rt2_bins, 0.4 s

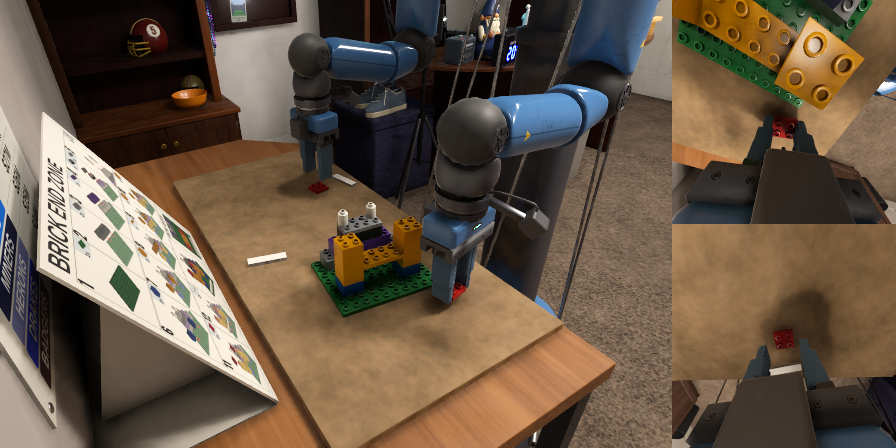R 405 -128 60, 0 0 -100, 16 -99 0, 43. L 412 274 40, 0 0 -100, -98 -21 0, 31. Base. Camera 776 605 446, -41 -74 -54, -86 51 -4

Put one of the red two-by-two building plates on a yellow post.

0 128 128 128 128 128 128 137 153 108 181 128 127 98 255 128 128 128
